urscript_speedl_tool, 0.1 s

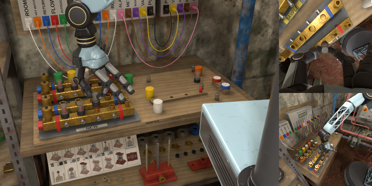R -164 494 908, 5 100 -2, 90 -6 -43, 16, tips 0 -23 175, 30 126 155, 0 16 177, -30 126 155. Camera 630, -1 48 88, 100 2 0

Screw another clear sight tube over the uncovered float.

speedl(in_tool([-0.001, -0.001, 0.019, 0.00, 0.00, 0.00]), a=5)
rq_move(253)
set_thumb([0.000, 0.000, 0.000])
set_index([0.000, 0.000, 0.000])
set_middle([0.000, 0.000, 0.000])
set_ring([0.000, 0.000, 0.000])
